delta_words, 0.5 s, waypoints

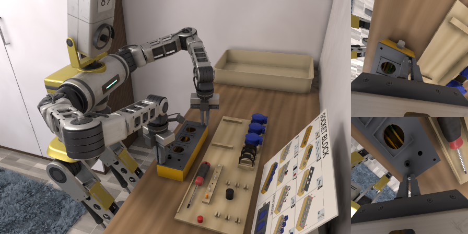R -75 636 788, 0 100 0, 68 0 -73, 7. L 96 637 1020, 0 100 0, 99 0 -14, 8. Base. Camera 707, -2 51 86, 100 4 0

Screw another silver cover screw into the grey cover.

R down 1 cw 61 close 7 L cw 64 close 8 B500500500
